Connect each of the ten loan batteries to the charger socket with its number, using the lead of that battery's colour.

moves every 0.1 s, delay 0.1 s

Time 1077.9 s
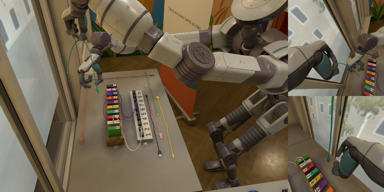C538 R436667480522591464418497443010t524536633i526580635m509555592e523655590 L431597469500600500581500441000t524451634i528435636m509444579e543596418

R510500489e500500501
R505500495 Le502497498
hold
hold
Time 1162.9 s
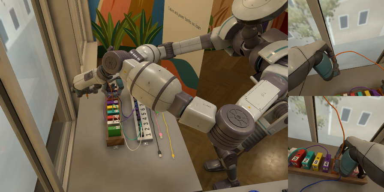C538 R454695496493593463400493501000t523546632i528567636m509556578e540680611 L437646439483593533595506531000t527455634i528432635m509444579e568627371

R498515500
R498516500
hold
R499512500 Lt500477486
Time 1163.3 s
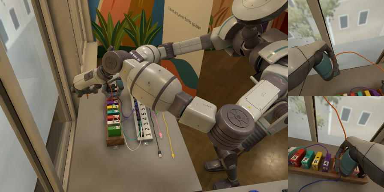C538 R454696496493593463400493501000t522548631i528566634m509556578e541680611 L437646439483593533595506531000t527455634i528432635m509444579e568627371

hold
hold
hold
R499506500t506523488i505477485
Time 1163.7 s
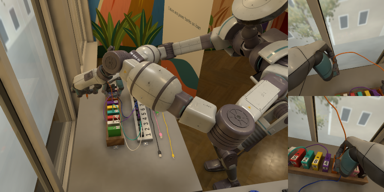C538 R454696496493593463400493501000t522548631i528566634m509556578e541681611 L437646439483593533595506531000t524454633i528432635m509444579e568627371

R499501501t504516493i502485491m500499505
R499501500t503502499i500500498m500501509
R499500501t502493501i498510500m500499512
R499496501t502492502i497511501m499501510
